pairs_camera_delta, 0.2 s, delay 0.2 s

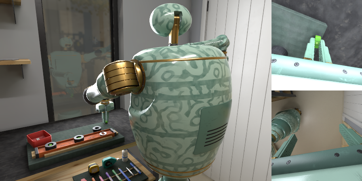R 546 -101 1162, 1 98 21, 82 -13 56, 110. L -201 200 1185, 1 98 21, 76 -14 63, 12. Base. Camera 500, 0 -98 -21

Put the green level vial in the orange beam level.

R: position x=+0 y=+0 z=+0 | L: position x=+0 y=-41 z=-19 rotation rx=+0.1 ry=+5.5 rz=+1.3 grip=-4 | base forward=+0 left=+0 turn_left=+0.0
